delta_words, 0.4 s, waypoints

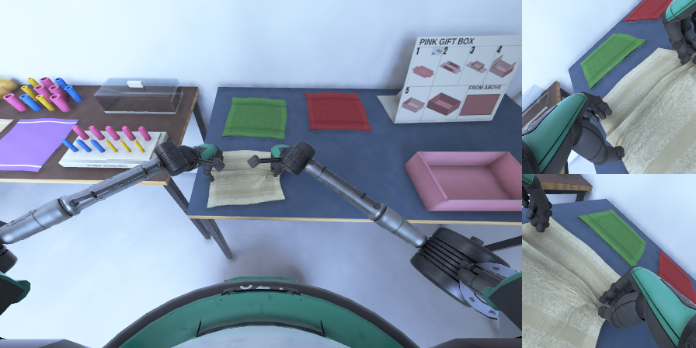R 50 547 389, -5 100 1, -12 -2 99, 3, tips 17 32 125, 24 49 125, 3 50 126, -12 47 122, -28 49 109. L -155 542 388, 6 100 3, -22 5 -98, 59, tips 15 -10 125, 21 -84 125, 4 -84 125, -13 -84 122, -28 -86 109. Base. Head 0 52. Camera 566, 0 83 56, 100 0 0

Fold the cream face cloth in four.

R right 1 down 4 tipaway 0 close 3t501525491i496487494m501492496r500501500l500501500 L down 1 near 7 tipnear 1 ccw 1 open 1t500500500i500500500m500500500r500500500l500500500 B500501500
